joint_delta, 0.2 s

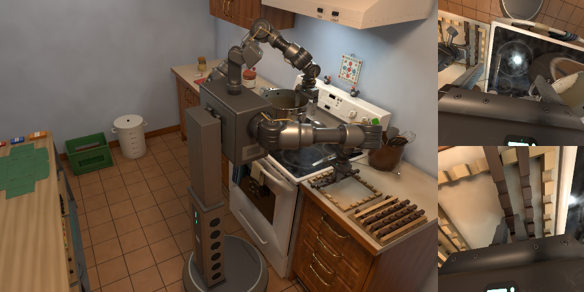R joints 91 34 -118 99 -63 -3 155, 510 -276 955, 0 0 -100, 2 100 0, 15. L joints 142 -8 -125 96 -39 47 -160, 457 -31 1271, 0 0 -100, 0 100 0, 110. Torso joints 866. Base. Camera -607 -1103 2000, 39 74 -55, 88 -47 -1

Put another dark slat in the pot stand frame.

R500501500501500500499485 L500500500500500500500500 B500500500
